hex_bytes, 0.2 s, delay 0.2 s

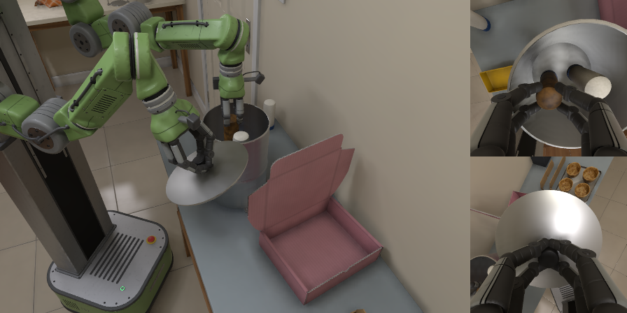R -75 516 532, 41 91 -11, -64 20 -74, 0, tips 20 -5 144, 18 6 145, -18 5 145, -18 -6 145. L -15 622 830, 0 100 0, 13 0 -99, 17, tips 19 16 144, 18 -17 145, -18 -20 146, -18 21 146. Base. Camera 881, -1 68 73, 100 1 0

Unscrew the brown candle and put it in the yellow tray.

7FE8037FC800800800FFF8008008008008008008008008008008008007FA8037F48027FA819E948008DD8598006C688D8006BA89380093A88D800800800
